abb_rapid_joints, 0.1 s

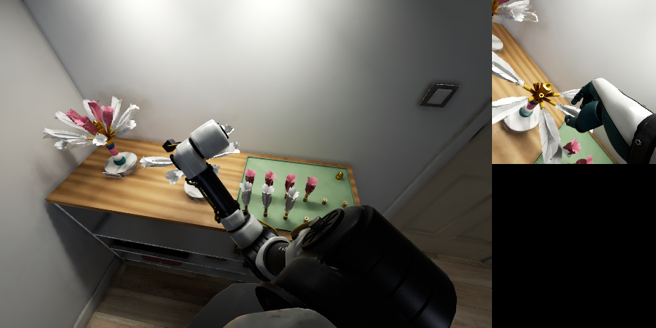R joints 19 8 116 -20 -90 25, 494 -347 1088, 19 -17 -97, 81 -54 25, 14, tips 15 27 125, 15 67 125, 7 43 74, -10 40 66, -21 39 59. Torso joints 448. Base. Head -46 46. Camera 48 -62 1552, 48 -50 -72, -72 -70 0
MoveAbsJ [18.8,7.9,115.7,-20.3,-90.2,25.1], vmax, fine, tool0;
g_MoveTo 13.5;
Set_thumb [15.2,26.6,124.5];
Set_index [15.1,67.2,125.3];
Set_middle [6.6,43.1,73.9];
Set_ring [-9.7,40.2,65.7];
Set_little [-21.4,39.2,59.3];
Set_torso [447.8];
Set_base [0.0,0.0,0.0];
Set_head [-45.7,45.9];

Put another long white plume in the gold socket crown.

MoveAbsJ [10.0,11.0,123.7,-22.9,-89.7,36.4], vmax, fine, tool0;
g_MoveTo 13.2;
Set_thumb [15.2,26.7,124.5];
Set_index [14.9,67.6,124.7];
Set_middle [6.5,43.2,74.2];
Set_ring [-9.8,40.0,65.4];
Set_little [-21.2,39.2,59.3];
Set_base [0.0,0.2,0.0];
